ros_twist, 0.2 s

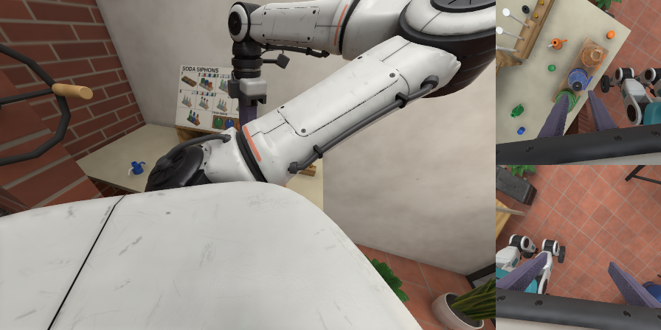R 264 -352 298, 0 0 -100, 0 -100 0, 128. L 167 512 288, 0 0 -100, 15 -99 0, 41. Base. Head 79 38. Camera 86 84 531, 15 77 -62, 98 -19 0

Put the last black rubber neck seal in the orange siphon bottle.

right_twist: {linear: {x: 0.000, y: 0.000, z: 0.000}, angular: {x: 0.00, y: 0.00, z: 0.00}}
right_gripper: {position: 0.128}
left_twist: {linear: {x: 0.034, y: 0.023, z: -0.006}, angular: {x: 0.02, y: -0.03, z: -0.35}}
left_gripper: {position: 0.050}
cmd_vel: {linear: {x: 0.000, y: 0.000}, angular: {z: 0.00}}
head: {pan: 0.00, tilt: 0.00}
